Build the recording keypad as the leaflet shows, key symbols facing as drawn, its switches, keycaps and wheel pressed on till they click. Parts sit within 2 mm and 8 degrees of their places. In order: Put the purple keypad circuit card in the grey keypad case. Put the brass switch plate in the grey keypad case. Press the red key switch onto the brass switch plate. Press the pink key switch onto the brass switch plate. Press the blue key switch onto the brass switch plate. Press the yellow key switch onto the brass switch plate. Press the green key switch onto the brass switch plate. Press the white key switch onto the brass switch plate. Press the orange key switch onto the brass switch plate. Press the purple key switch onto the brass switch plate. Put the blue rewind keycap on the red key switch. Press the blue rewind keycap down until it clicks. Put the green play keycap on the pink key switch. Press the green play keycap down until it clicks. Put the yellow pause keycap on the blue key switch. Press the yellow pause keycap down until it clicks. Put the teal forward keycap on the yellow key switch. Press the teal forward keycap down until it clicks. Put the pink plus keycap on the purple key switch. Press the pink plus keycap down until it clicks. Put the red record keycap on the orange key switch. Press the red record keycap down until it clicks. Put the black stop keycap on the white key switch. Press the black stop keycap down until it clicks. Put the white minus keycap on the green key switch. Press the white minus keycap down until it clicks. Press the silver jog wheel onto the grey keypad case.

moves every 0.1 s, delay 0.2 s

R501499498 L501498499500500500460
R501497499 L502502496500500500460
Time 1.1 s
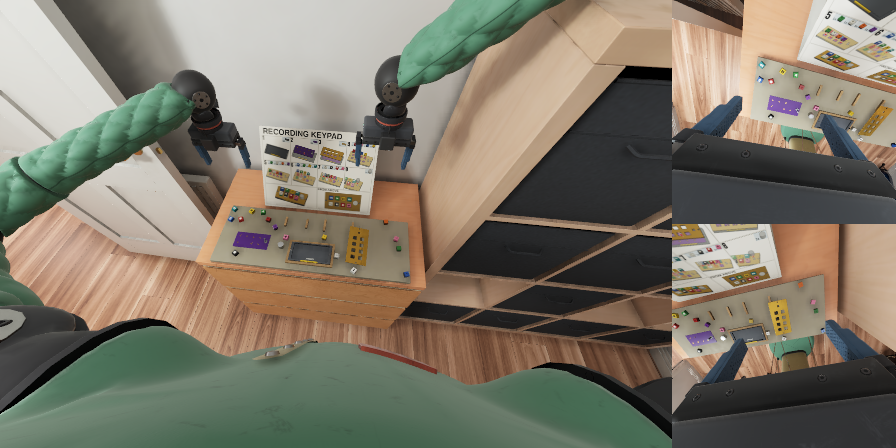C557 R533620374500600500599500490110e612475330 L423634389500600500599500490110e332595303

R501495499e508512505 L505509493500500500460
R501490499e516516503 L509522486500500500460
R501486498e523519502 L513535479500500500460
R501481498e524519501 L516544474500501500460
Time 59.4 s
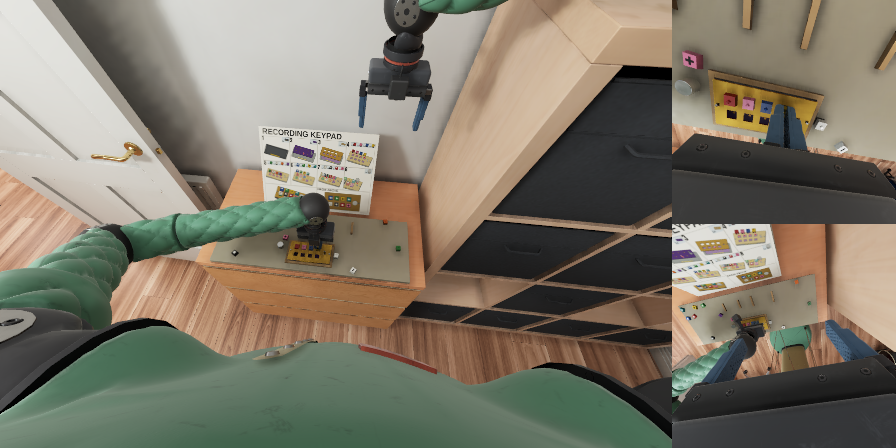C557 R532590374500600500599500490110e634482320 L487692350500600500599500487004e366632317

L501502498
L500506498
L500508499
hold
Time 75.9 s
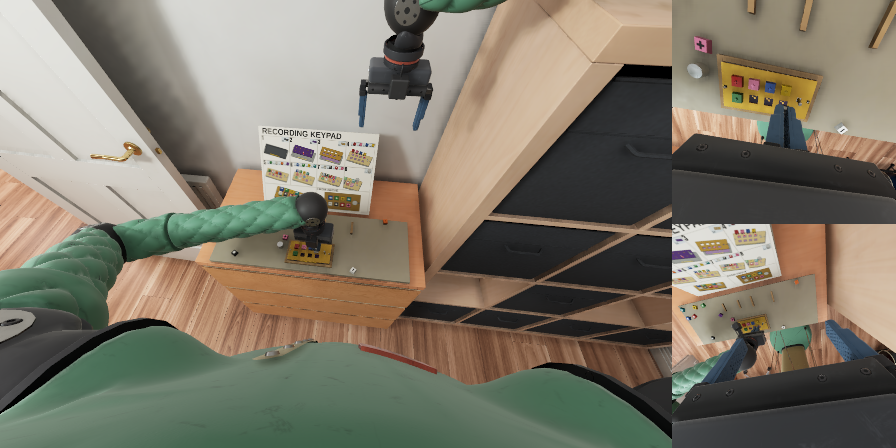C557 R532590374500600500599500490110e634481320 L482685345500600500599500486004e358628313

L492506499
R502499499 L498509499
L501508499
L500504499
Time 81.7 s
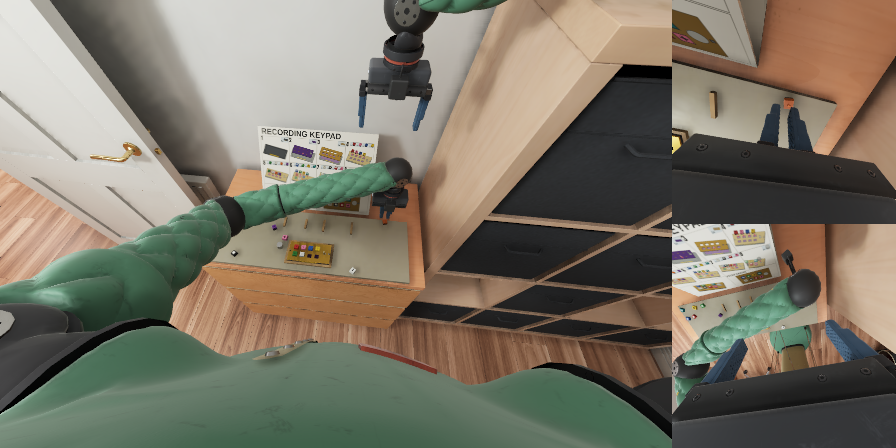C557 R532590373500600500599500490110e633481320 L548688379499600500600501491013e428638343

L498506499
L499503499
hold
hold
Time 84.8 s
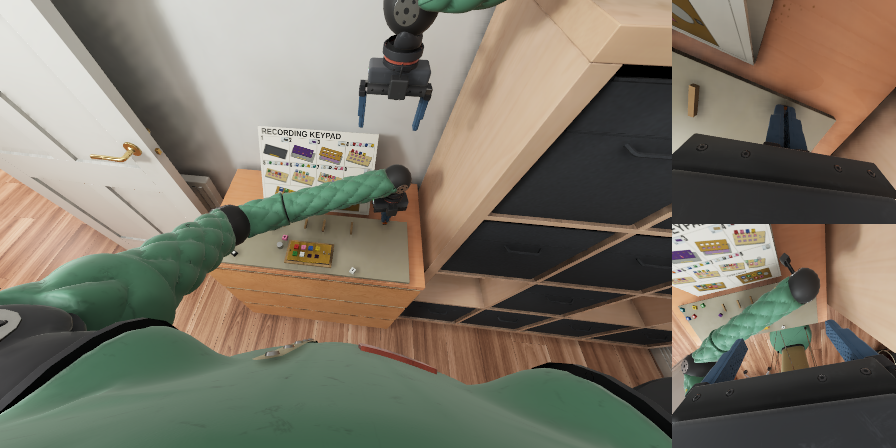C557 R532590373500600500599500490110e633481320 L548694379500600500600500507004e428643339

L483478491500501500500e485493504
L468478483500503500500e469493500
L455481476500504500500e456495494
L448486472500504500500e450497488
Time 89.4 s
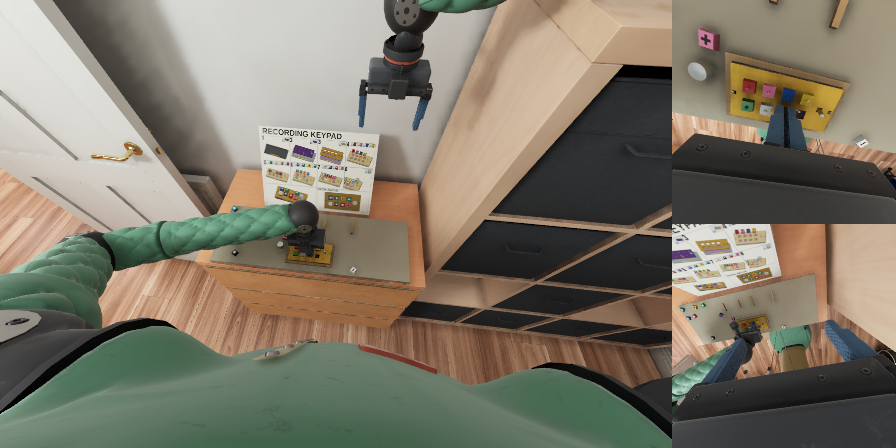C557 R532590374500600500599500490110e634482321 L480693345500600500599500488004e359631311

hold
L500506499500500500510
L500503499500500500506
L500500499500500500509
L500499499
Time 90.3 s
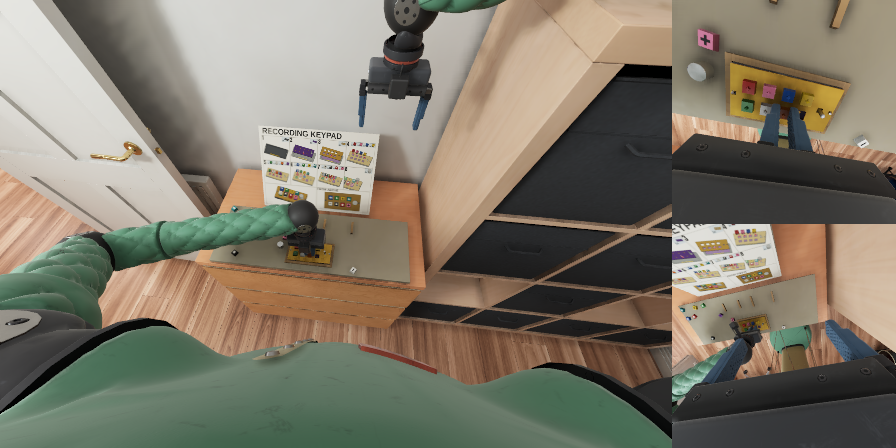C557 R532590374500600500599500490110e634481320 L480693344500600499599500488013e359631311

L484489512500492500500
L469491526500485501500
L457492537500479501500e478480493
L450495543500476500500e476478491
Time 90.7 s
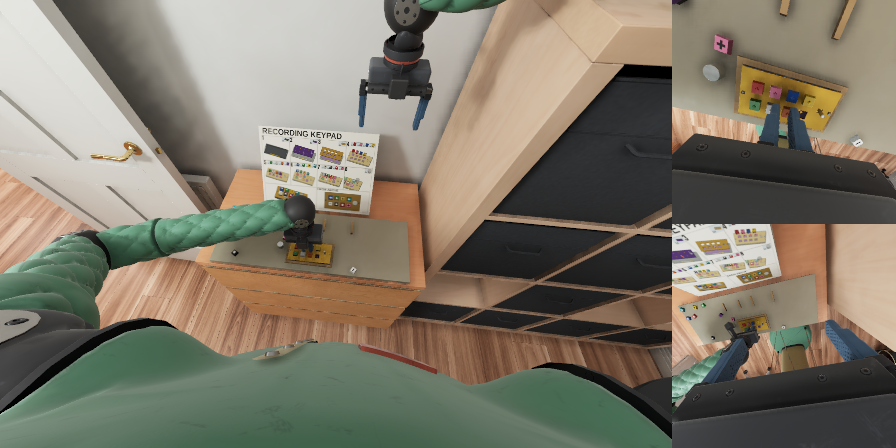C557 R532590374500600500599500490110e634481320 L476689348500600500600500496013e355628309

L451498542501477500500e479481491
L453500539501478500500
L460500534501480500500
L472500524500486500500
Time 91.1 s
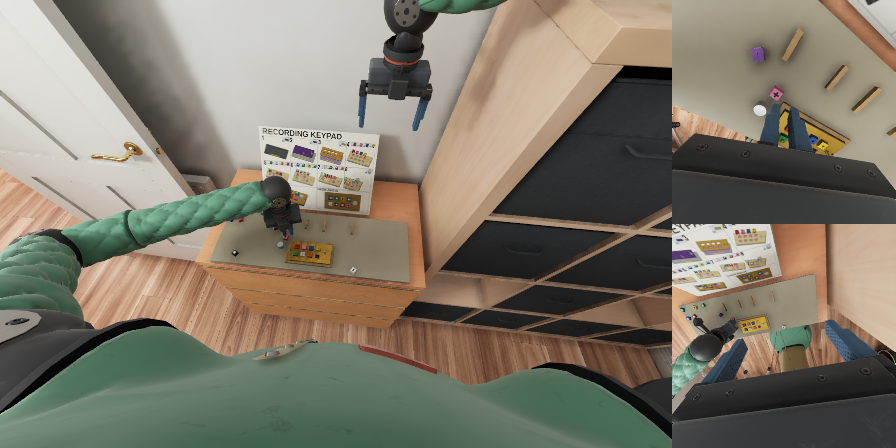C557 R532590374500600500599500490110e635482320 L454688367500600500595500532013e345619305

L483501515500491501500
L493504506
L498506502
L500505499
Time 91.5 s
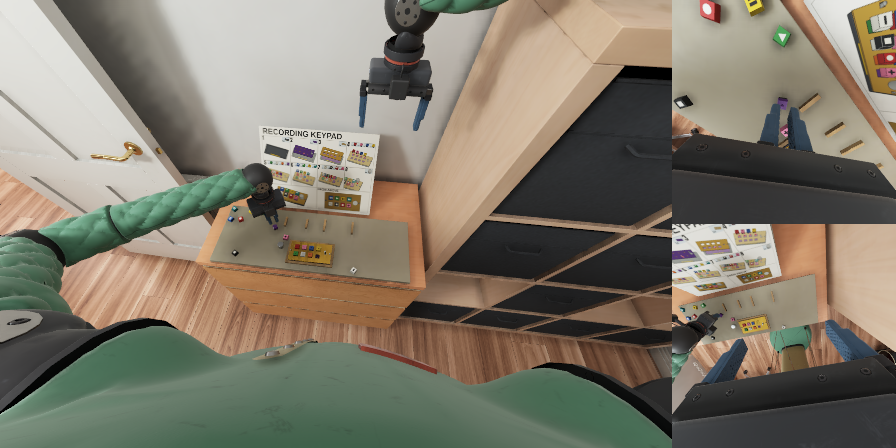C557 R533590374500600500599500490110e635482320 L446689375500600499589500545013e343617303

L501503499
hold
L501499499
hold
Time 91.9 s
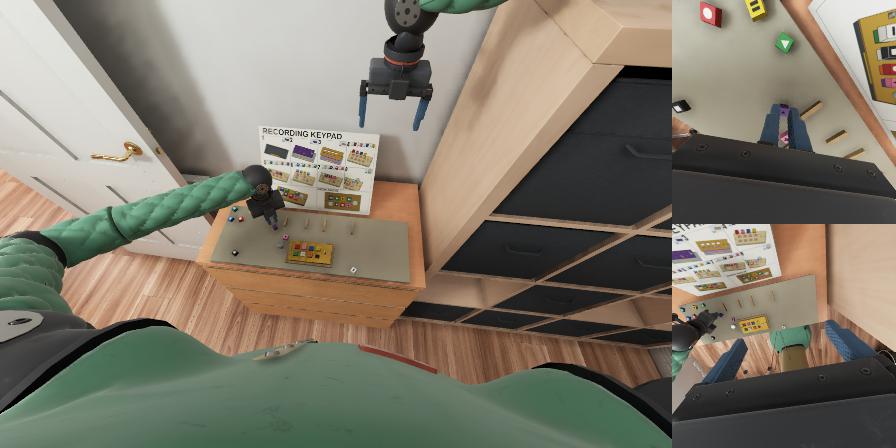C557 R533590374500600500599500490110e635482320 L445691375500600500589500546013e343618303

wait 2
L502504496500499500500
L504508494
L503510495500499500500
L502506498
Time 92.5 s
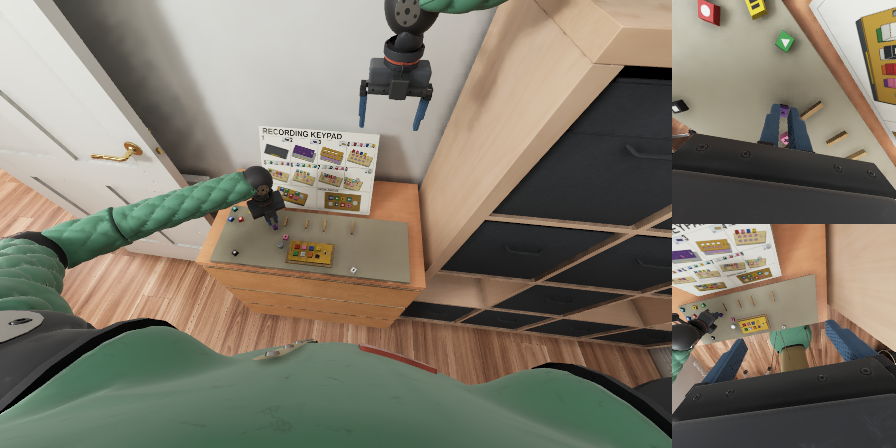C557 R533590374500600500599500490110e635482320 L446693374500600499589501546013e344619302

L501503499
hold
L501499499501500500487
hold
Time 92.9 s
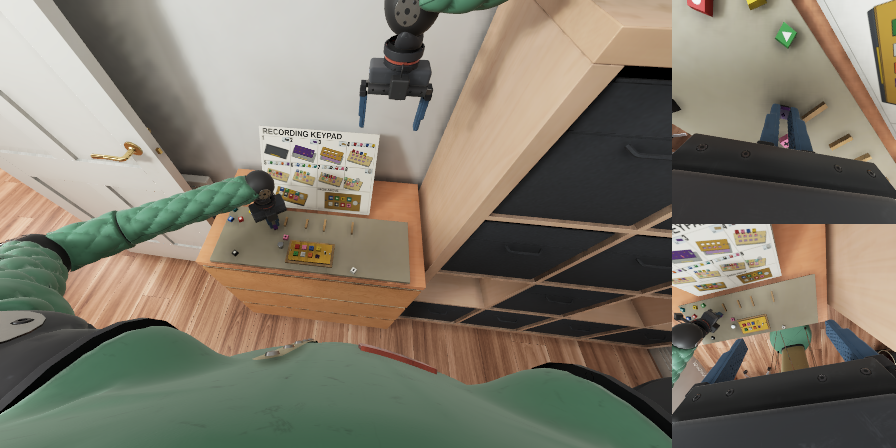C557 R533590374500600500599500490110e635482320 L446695374500600500588500547013e344620302

hold
L500500498
L500499498
L500493498
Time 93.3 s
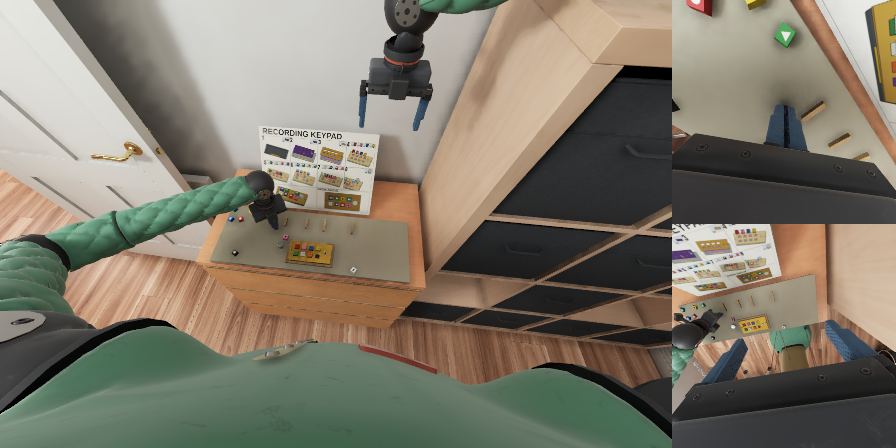C557 R533590374500600500599500490110e635482320 L446695374500600501588500547004e344620302

L501486498
L506479495500503500500
L515477489500506500500
L529478479500511500500e510502513
L541482470499516500500e516507517
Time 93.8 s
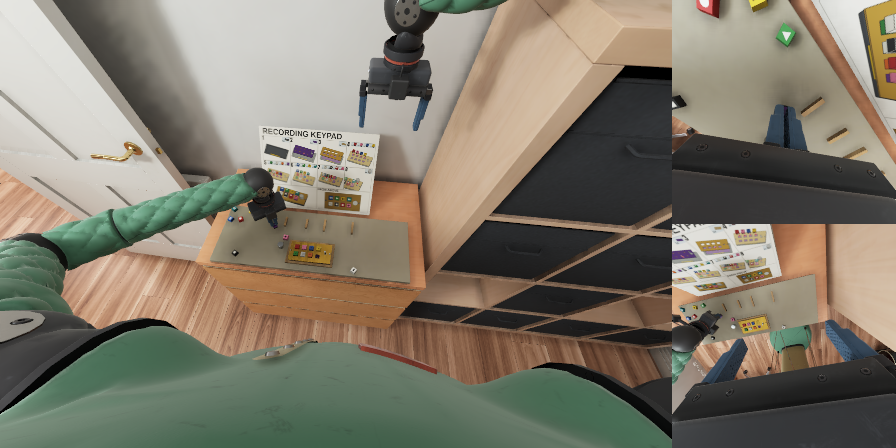C557 R533590374500600500599500490110e635482320 L447689373500600500590500544004e344618303

L547488465499519500500
L546494466500519500500
L546499466500519500500
L545502466500519500500
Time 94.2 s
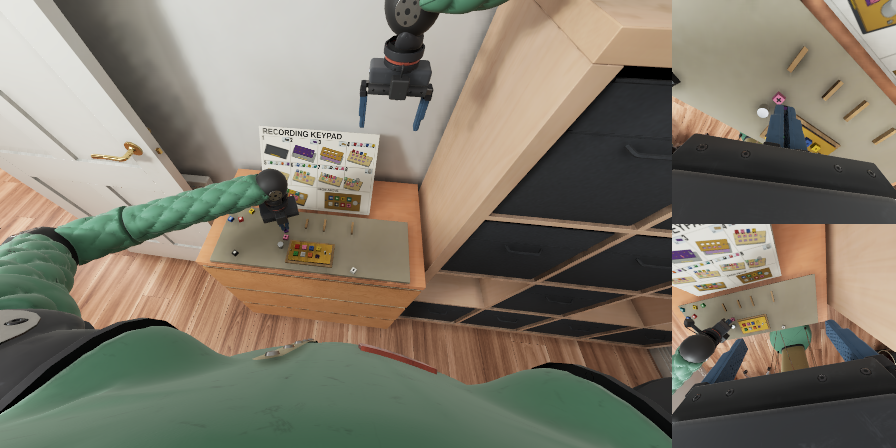C557 R533590374500600500599500490110e635482320 L463683361500600500597500523004e350623309

L542504468500518500500
L536505473500515500500
L526503480500511500500e520510512
L517502487500507500500
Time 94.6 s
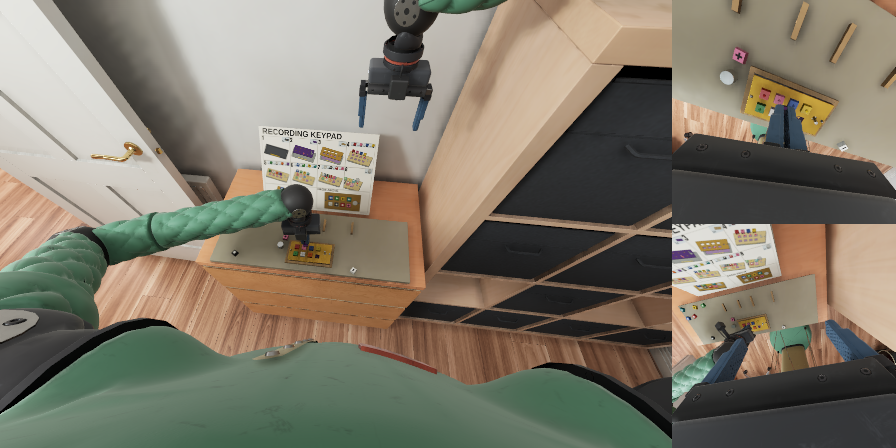C557 R532590374500600500599500490110e634482320 L481685348500600500600500497004e361631313

L509506494
L503512497
L500511499
L500505499
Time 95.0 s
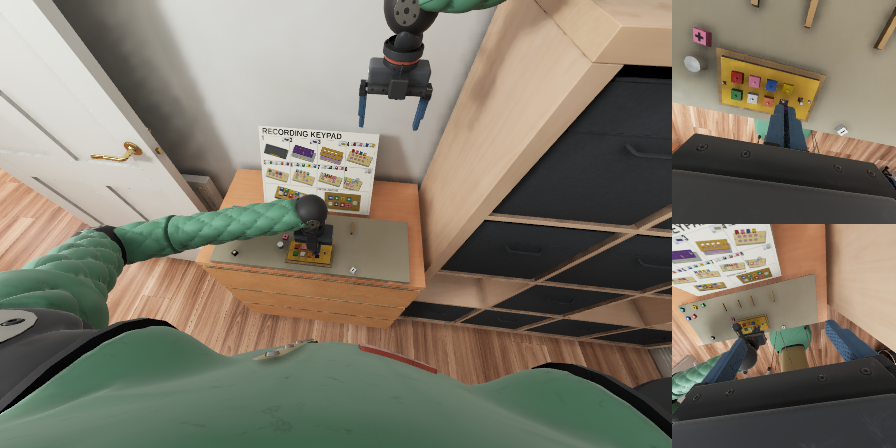C557 R532590374500600500599500490110e634481320 L487688343500600500599500488004e364633315

L500501499
hold
hold
hold
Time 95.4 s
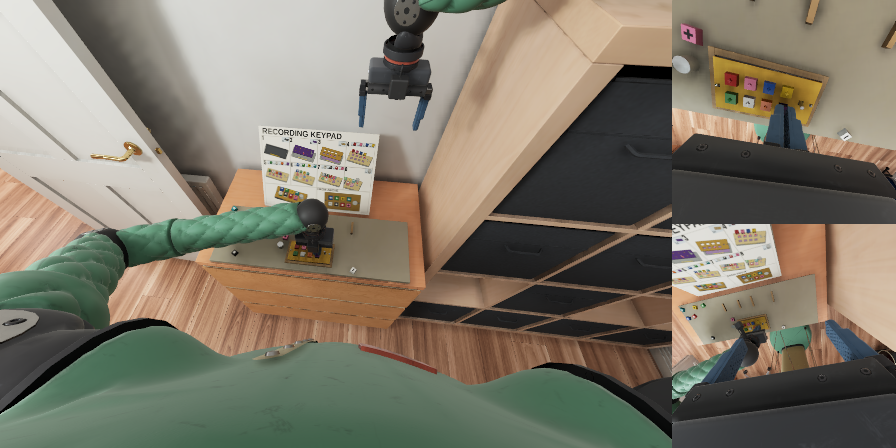C557 R532590374500600500599500490110e634481320 L487690343500600500599500489004e364633314

hold
L500500499500501500500
L500501498
L500501498
L501502499
L501502499
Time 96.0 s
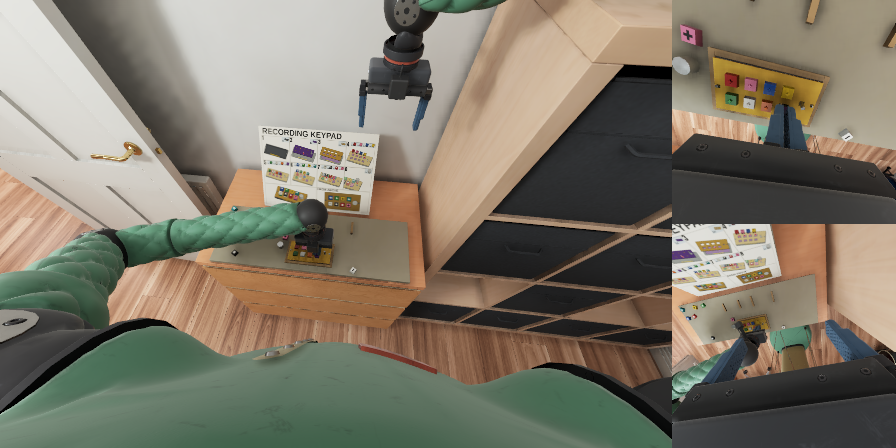C557 R532590374500600500599500490110e634481320 L486691343500600500599500488004e364633314

L501502499
L500502499
hold
hold
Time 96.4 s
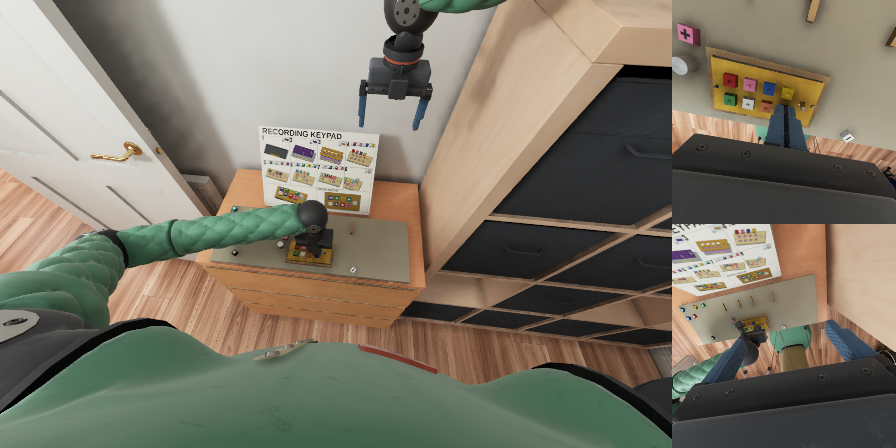C557 R532590374500600500599500490110e634481320 L487691343500600500599500488004e364633314

L500499499
L500496499
hold
hold
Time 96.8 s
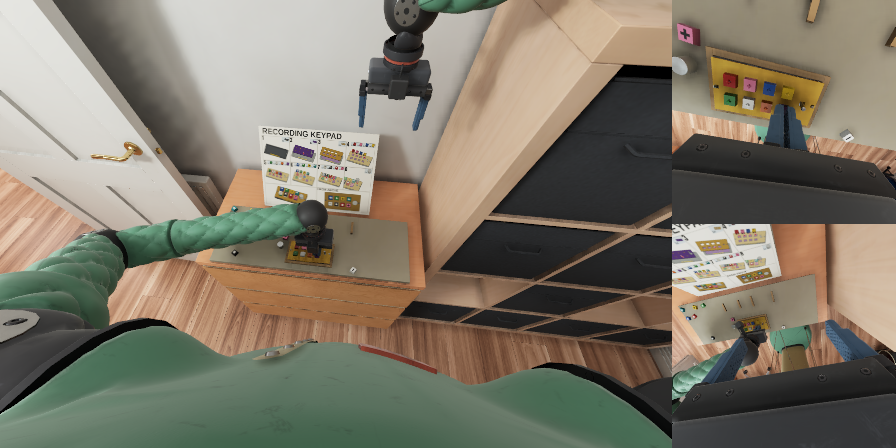C557 R532590374500600500599500490110e634482320 L486691343500600500599500488004e364633314

L501500499
L501501499
L500502499
L500502499
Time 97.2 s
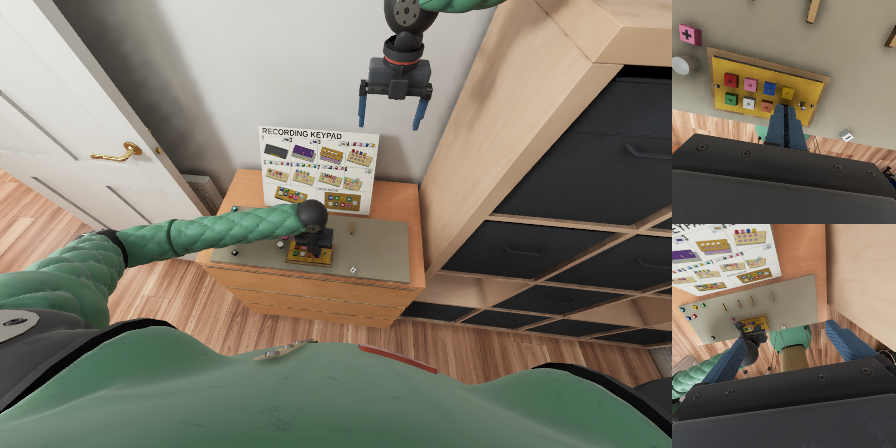C557 R532590374500600500599500490110e634481320 L487691343500600500599500488004e364633314

L500502499
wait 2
L500499499
L500496499
hold
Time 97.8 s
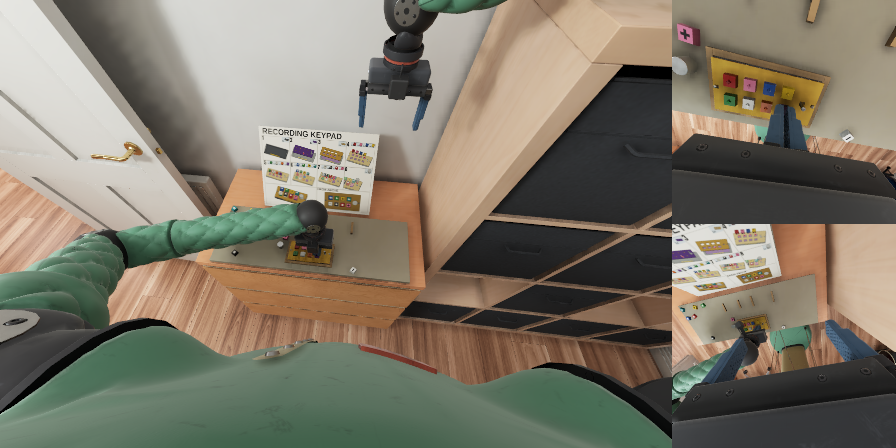C557 R532590374500600500599500490110e634482321 L486691344500600500599500488004e364634314

L500498499
L500500499
L500501499
L501502499
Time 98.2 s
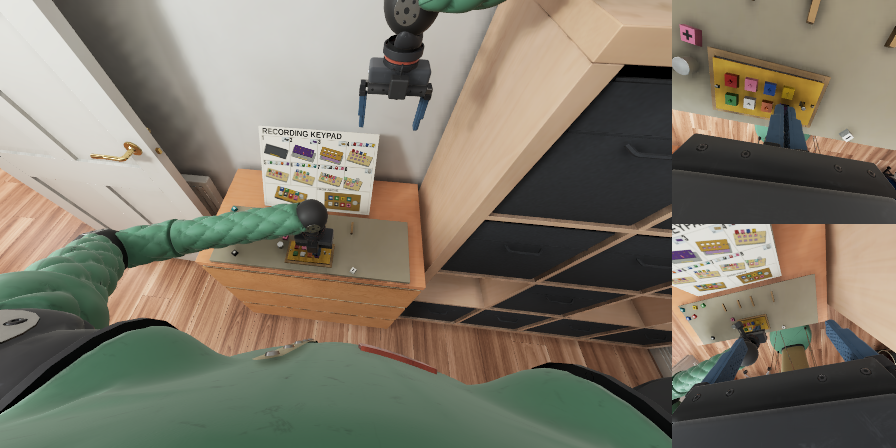C557 R532590374500600500599500490110e634481320 L486691343500600500599500488004e364633314

L501502499
L501501499
hold
hold
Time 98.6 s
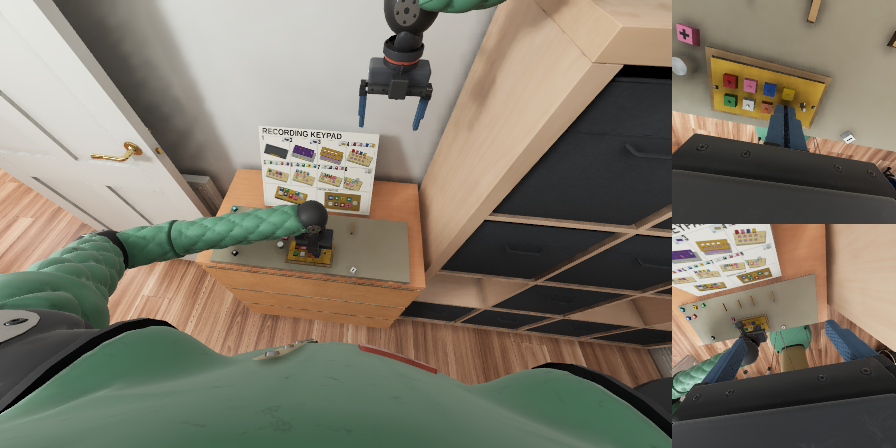C557 R532590374500600500599500490110e634481320 L486692343500600500599500488004e364634313

hold
L500500499
L500503499
L500506499
L501508499
hold
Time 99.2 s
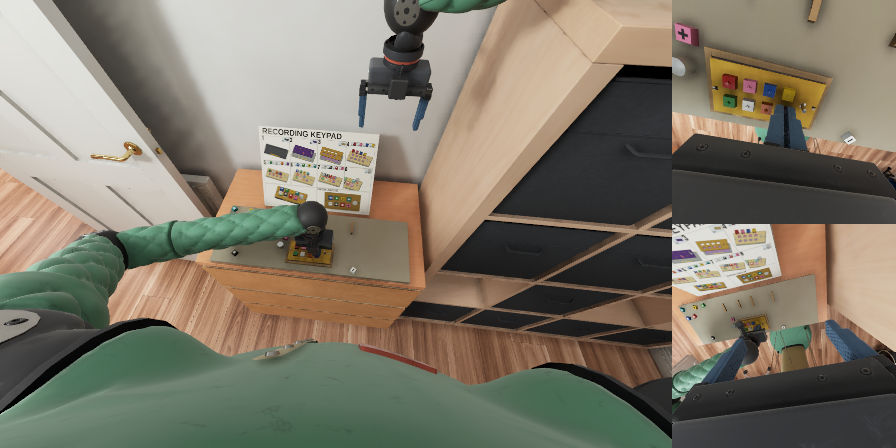C557 R532590374500600500599500490110e634481320 L486693344500600500599500488004e364634313

L500507499
hold
hold
L500503499500500500510
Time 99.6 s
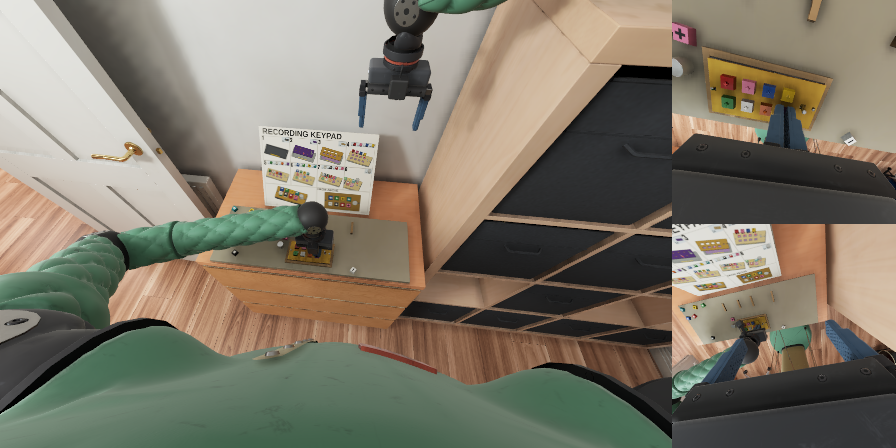C557 R532590374500600500599500490110e634482321 L487693344500600500599500488004e365634314

L500500499500500500509
L500499499
L500498499
L500492499
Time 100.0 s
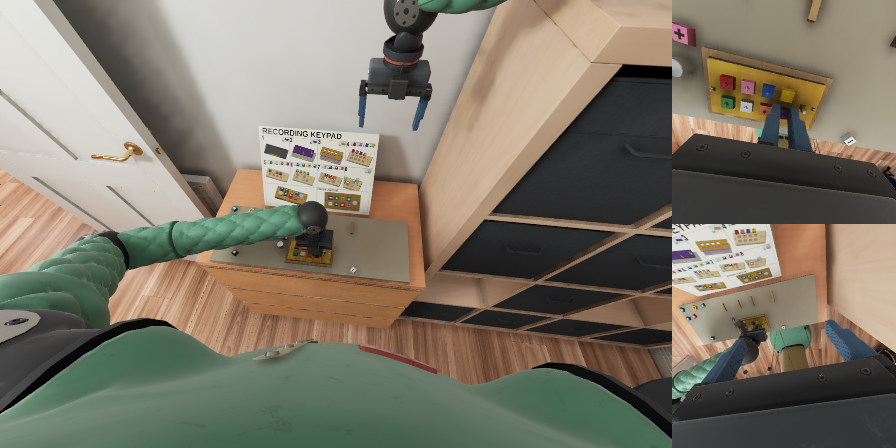C557 R532590374500600500599500490110e634482321 L486693344500600499599500488013e364634313

L499486499501501500511
L493486503501505500500e494488507
L483491507500511500500
L467492515500522500500
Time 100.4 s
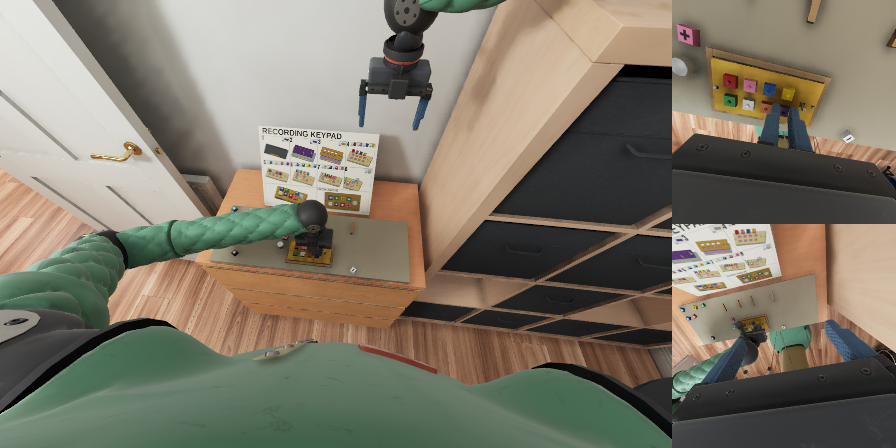C557 R532590374500600500599500490110e634481320 L486690344500600500599500487013e363632314

L454491520500531501500
L446492524500535500500
L446494524500535500500
L445495525500536500500
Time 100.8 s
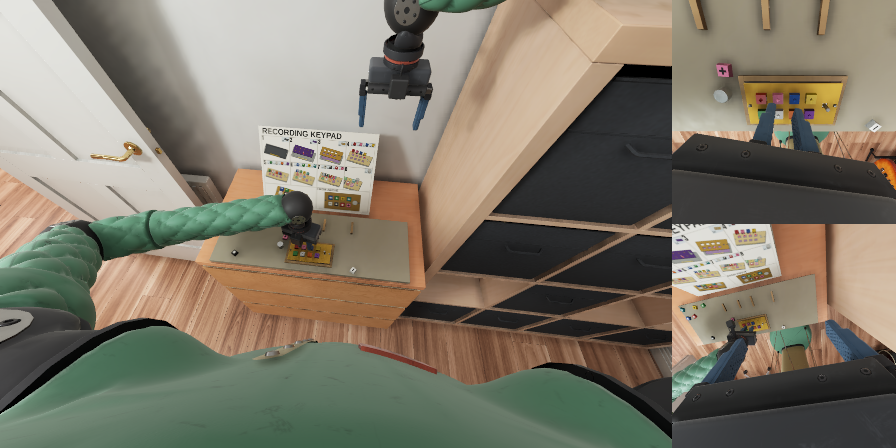C557 R532590374500600500599500490110e634481320 L471687351500600500589500454024e350618313

L446496524500537500500e472461491
L446497524500537500500e475463490
L446498525500536501500
L447500524500536501500
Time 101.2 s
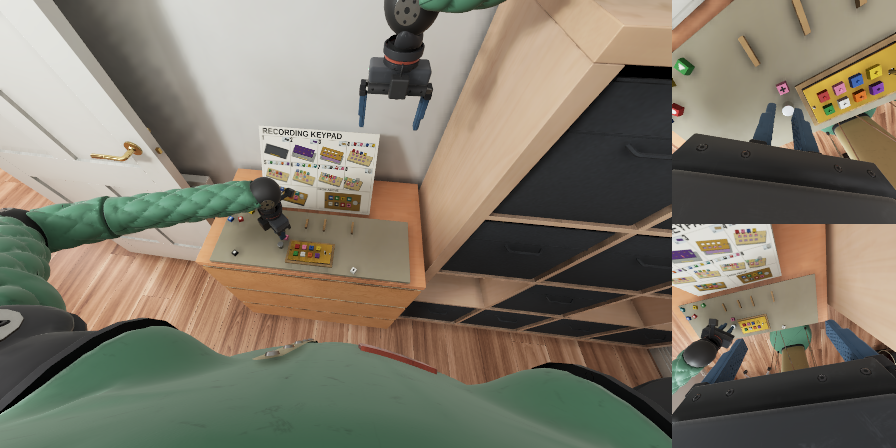C557 R533590374500600500599500490110e635481320 L449686361501600500555500416024e336601308

L446500525501536500500
L445501525500537500500
L446502524500536500500
L450504522500534500500
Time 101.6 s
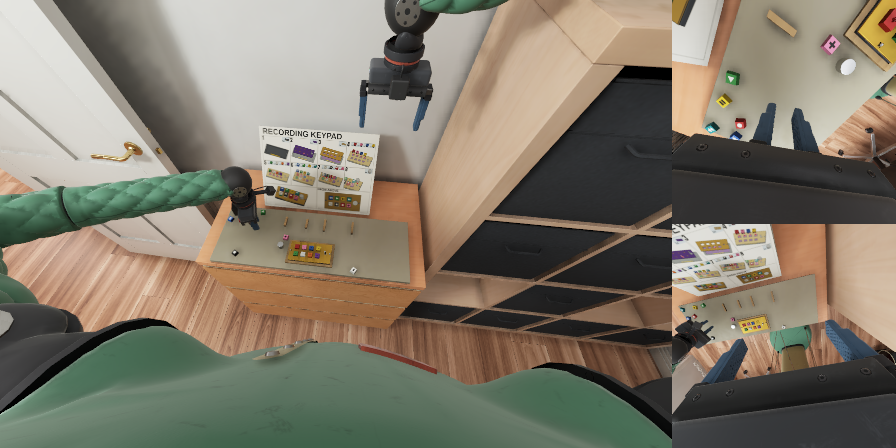C557 R533590374500600500599500490110e635482320 L427686372500600500507500400024e328590301

L456505519501530500500
L469506514501521501500
L482507509501513501500
L493507504500506500500
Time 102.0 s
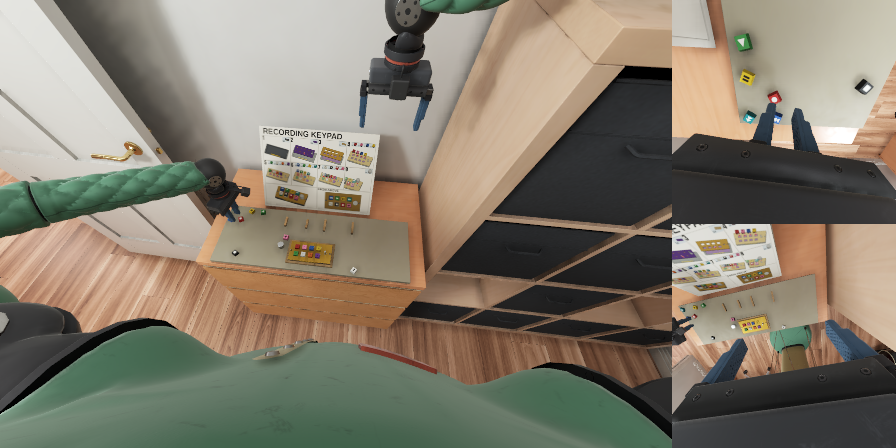C557 R533590374500600500599500490110e636482320 L407689381501600500463500407024e325585297

L498506500500502500500e504503507
L500504499
L500502499
hold
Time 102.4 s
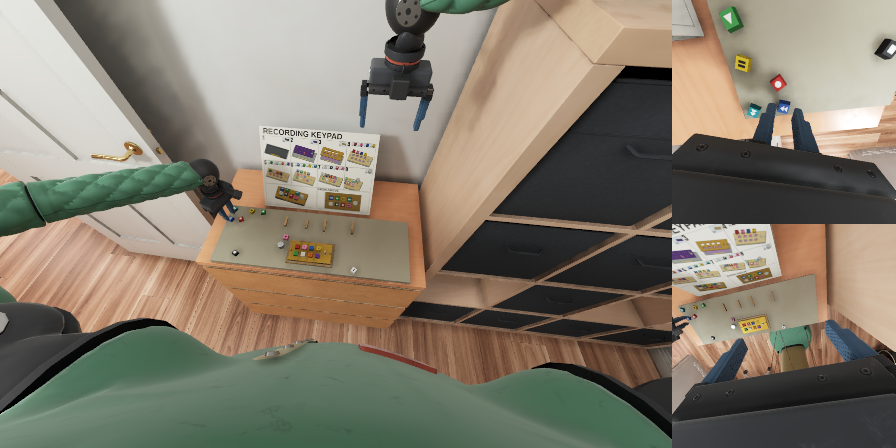C557 R533590374500600500599500490110e636482320 L404692383500600500455500411024e325585298

hold
L501499499
hold
hold
hold
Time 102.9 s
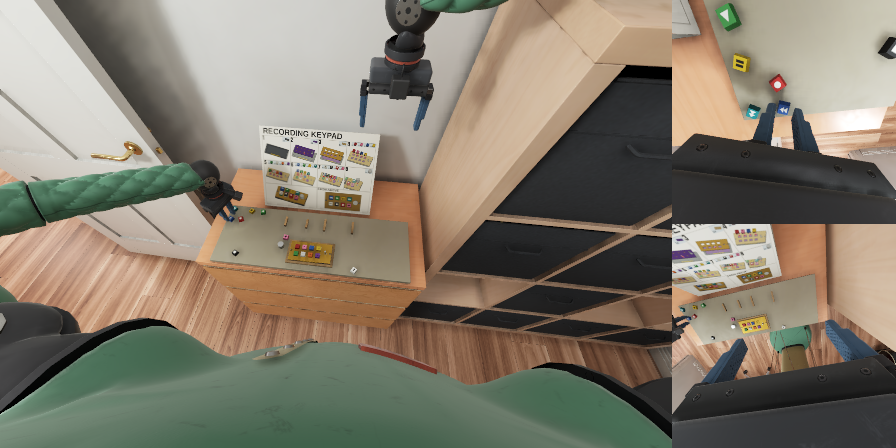C557 R533590374500600500599500490110e635482320 L404693383500600500455500411024e325585298

L499503499
L498507500
L499510500
L501509499
L501507499
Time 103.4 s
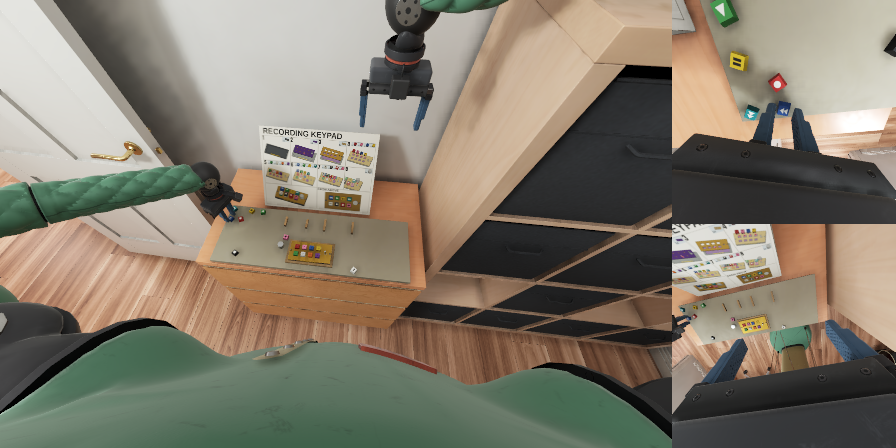C557 R533590374500600500599500490110e635482320 L403696383500600500455500411024e326586298

L500503499500501500496
hold
hold
L501498499
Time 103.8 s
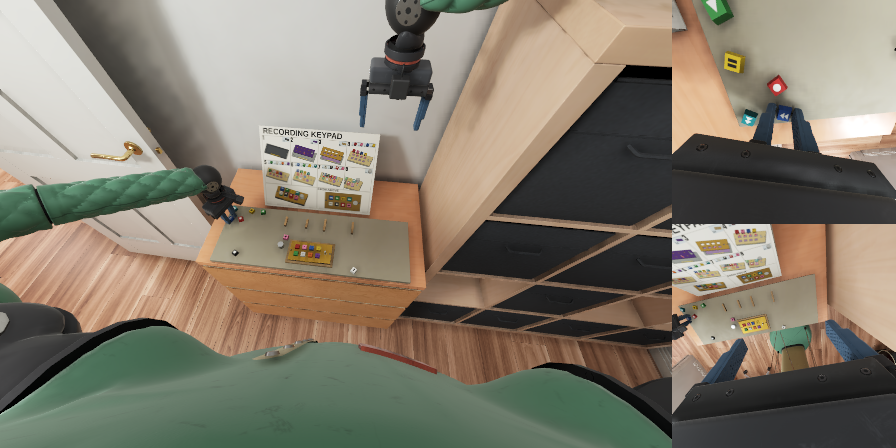C557 R533590374500600500599500490110e635482320 L403698383500600500455500411024e326587298

L501498499501500500495
hold
L500497499
L501491499
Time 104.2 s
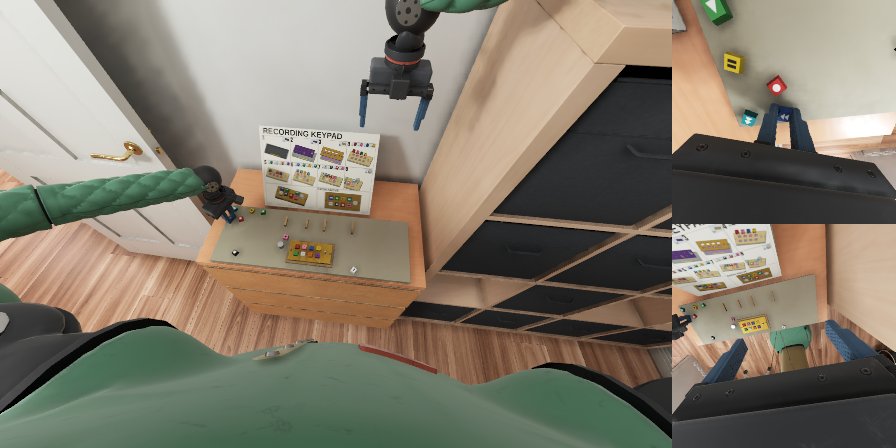C557 R533590374500600500599500490110e635482320 L403698383500600500455500411017e326587298

L502483499500499501500
L508479496500494501500
L517479492500487500500
L531481484500475500500
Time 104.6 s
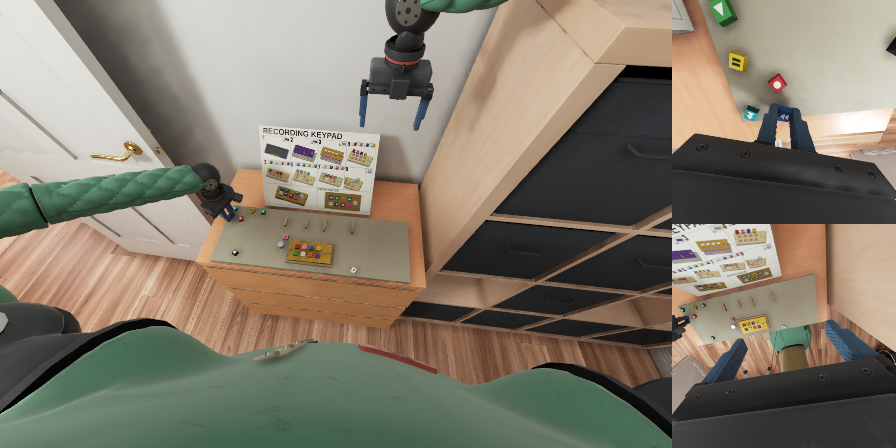C557 R533590374500600500599500490110e636482320 L404693382500600500458500409017e326586298

L544482478500464500500
L551486475500459500500
L551490476500458500500e515519516
L551495475499458499500e517521517
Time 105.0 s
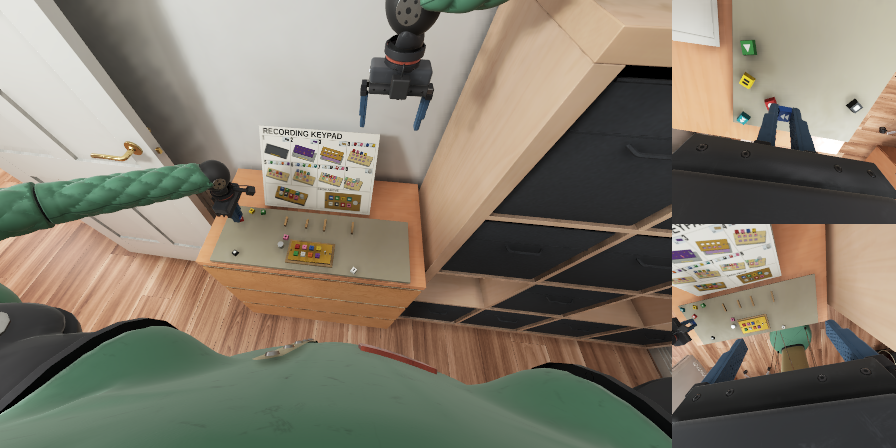C557 R533590374500600500599500490110e635482320 L420686375500600501501501400017e327589300

L551497476500458499500
L552499474500457500500
L551500475500458500500
L552501475500458500500
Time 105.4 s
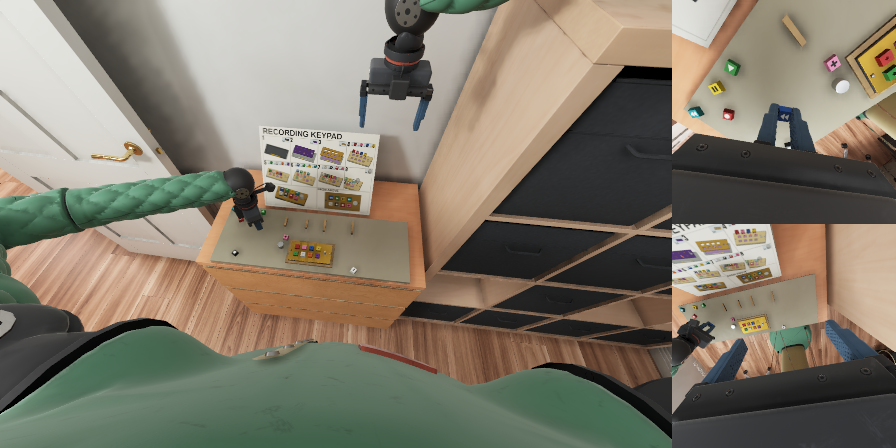C557 R533590374500600500599500490110e635482320 L440686365500600500557500418017e334598305

L550501476500459500500
L547502477500462500500e530535513
L542503480500466499500e528531511
L530504485500475500500
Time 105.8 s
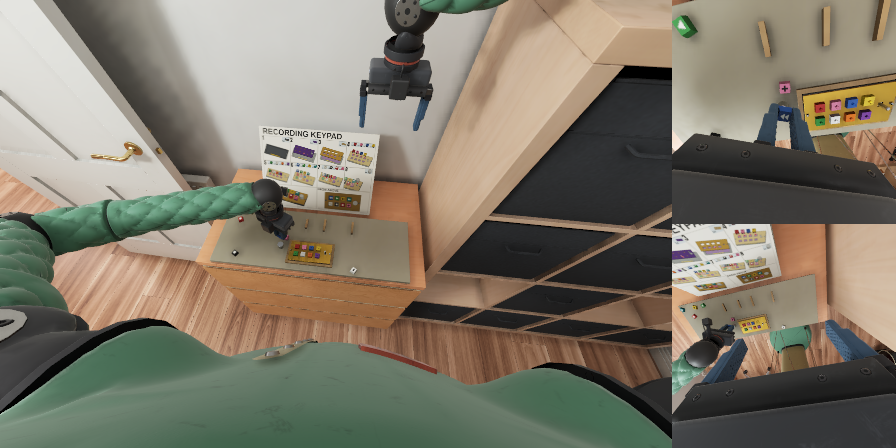C557 R533590374500600500599500490110e635482320 L460687356500600500593500462017e345613310

L519504490500484500500
L508505495500493500500
L503506497
L501504499
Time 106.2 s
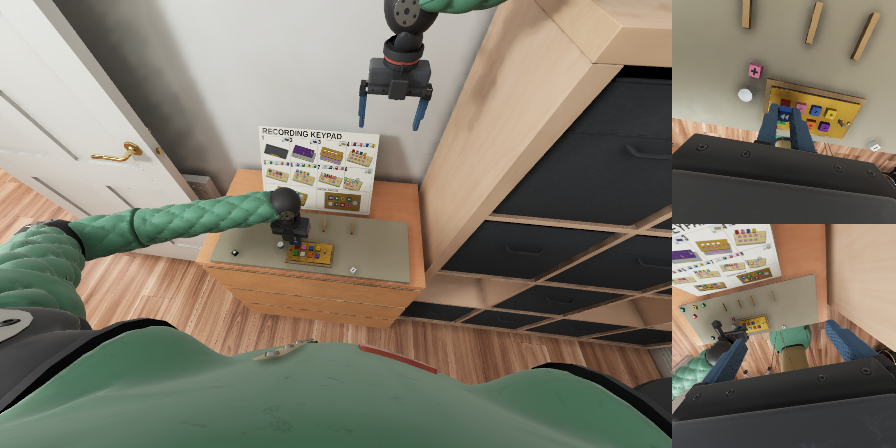C557 R532590374500600500599500490110e634481320 L469689351500600500599500487017e350620311

L501502499
hold
hold
hold
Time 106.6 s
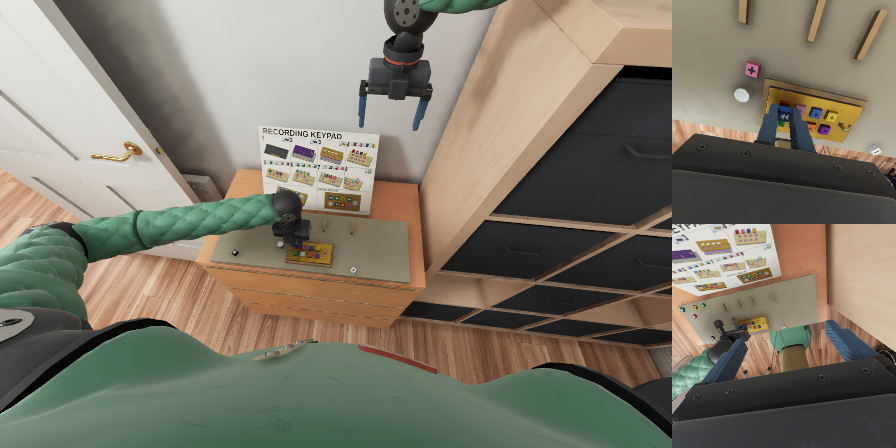C557 R532590374500600500599500490110e634482320 L469691351500600500599500487017e351621311

hold
L500499499500499500500
hold
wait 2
L501500500
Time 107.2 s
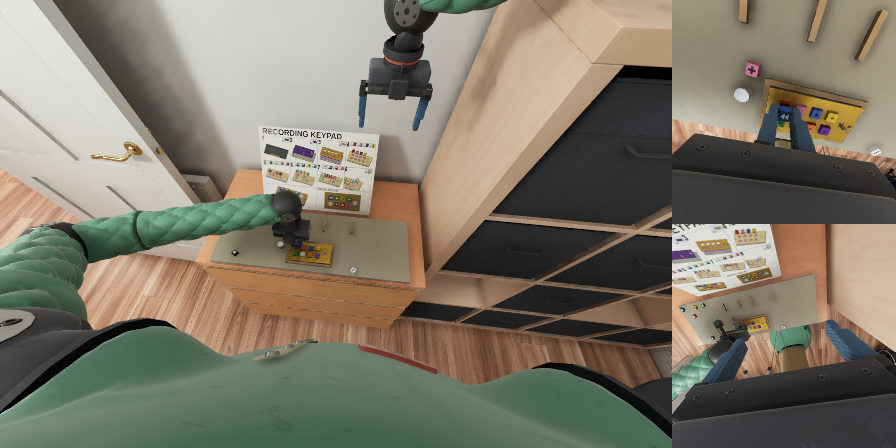C557 R532590374500600500599500490110e634482320 L469691351500600500599500488017e351621311

L501501500
L501502500
hold
L500502499
L500503499
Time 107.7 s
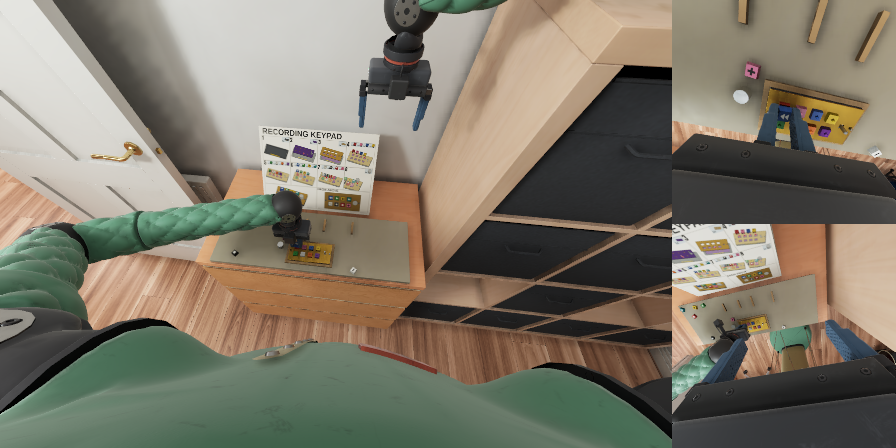C557 R532590374500600500599500490110e634482320 L469692352500600500599500488017e351621311

hold
hold
hold
L501499499500500500505
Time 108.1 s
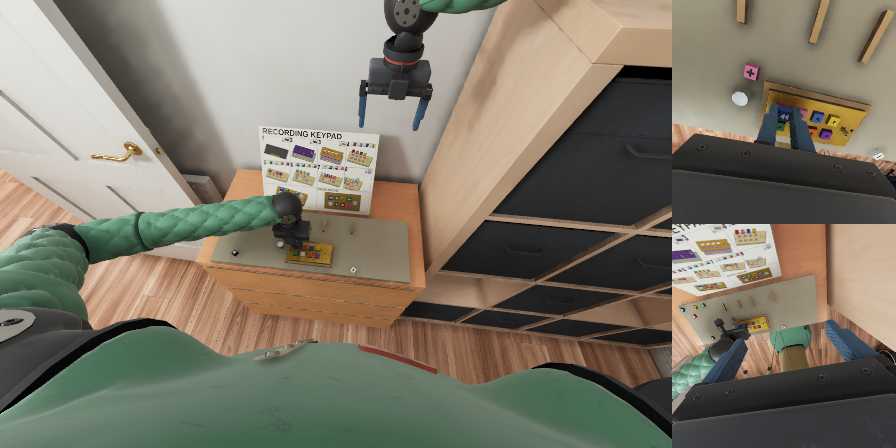C557 R532590374500600500599500490110e634482320 L469693352500600500599500488017e351622310

hold
hold
hold
hold
L501491499
